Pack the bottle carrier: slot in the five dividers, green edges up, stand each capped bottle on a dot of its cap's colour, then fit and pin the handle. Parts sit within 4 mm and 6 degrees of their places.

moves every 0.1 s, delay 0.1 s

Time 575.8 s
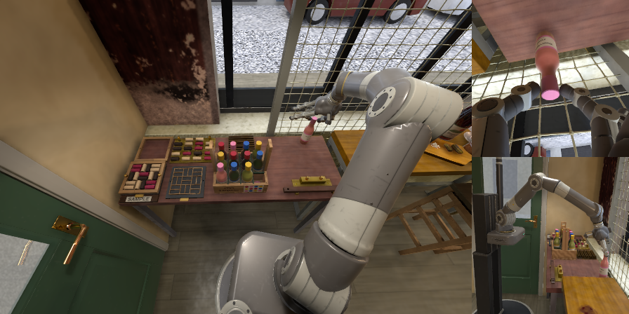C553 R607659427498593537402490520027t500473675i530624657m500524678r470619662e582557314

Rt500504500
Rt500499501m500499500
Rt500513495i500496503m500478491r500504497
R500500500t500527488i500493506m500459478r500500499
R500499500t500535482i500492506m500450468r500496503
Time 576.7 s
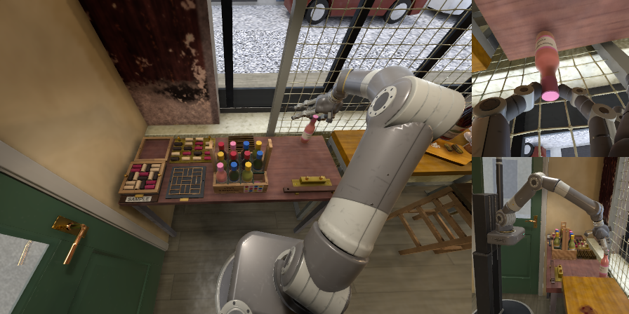C553 R607653427498593537402490520020t500476675i530611667m500520677r470611668e581555312

R494451495500498500500i500492505r500492505
R490447492500498500500i500492505r500492505
R485449487499497500500i500492504r500492504
R480452483499495500500i500492504r500494503
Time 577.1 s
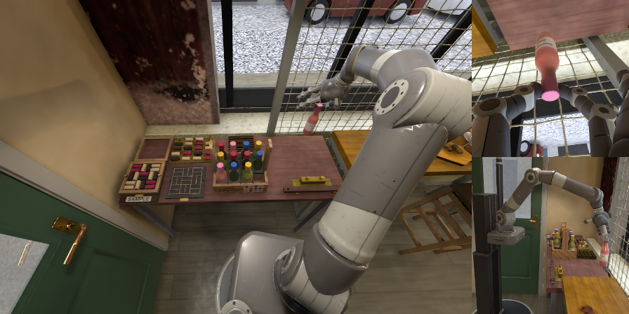C553 R603631423497593537402490516020t500476675i530601673m500520677r470601674e576548305

R475456479500494500500i500493503r500495502
R471460475500493500500r500496502
R467466472499492501500
R465471471499492501500
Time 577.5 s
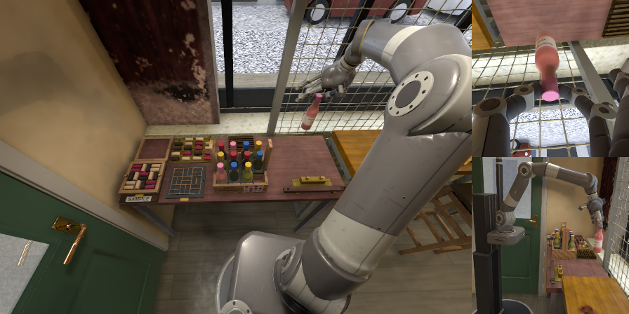C553 R590614413493593537401491505020t500476675i530595676m500520677r470596676e569538293

R463475469499491500500
R462476468500490500500
R462477467500491501500
R463478467499491501500
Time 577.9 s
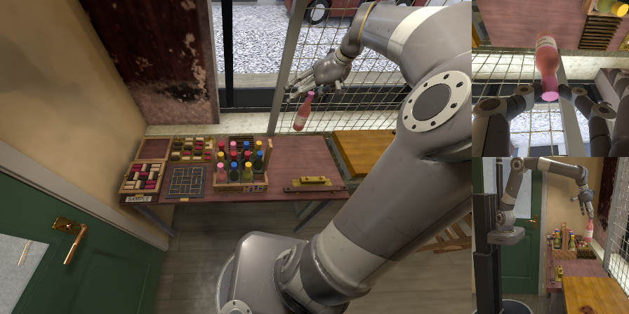C553 R574603399488592536401491492020t500476675i530595676m500520677r470595676e559531278

R462478467499491500500
R462477467499491500500
R462477466499490501500
R463478466499490501500
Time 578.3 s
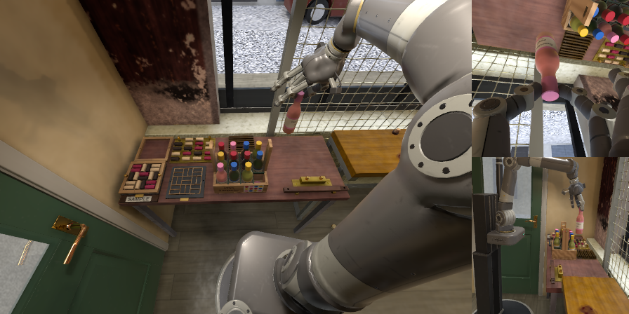C553 R557594384483593534403491478020t500476675i530595676m500520677r470595676e549527264

R464479466499491501500
R463480465499491501500
R463485463499490500500
R465493462499490500500
